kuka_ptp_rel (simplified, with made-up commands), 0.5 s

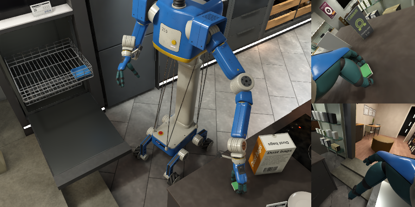R joints 10 14 -24 139 16 -90 57, 442 -14 1149, 5 56 -83, 100 -7 1, 96, tips 15 -12 123, 21 106 124, 4 106 125. L joints 7 61 -17 52 40 -38 52, 445 732 886, -1 0 -100, -54 -84 0, 55, tips 15 -12 125, 21 -81 125, 4 -82 125. Torso joints 800. Base. Camera 1231 908 2167, -52 -48 -71, -68 74 0

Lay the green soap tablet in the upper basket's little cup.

L: PTP_REL {A1 0.19, A2 -0.12, A3 -0.06, A4 -0.40, A5 0.10, A6 0.17, A7 -0.26}
L: GRIP(44.3)
L: SET_thumb({thumb_x -0.2, thumb_y -4.8, thumb_z 0.5})
L: SET_index({index_x 0.0, index_y 5.5, index_z 0.0})
L: SET_middle({middle_x 0.1, middle_y 6.4, middle_z 0.1})
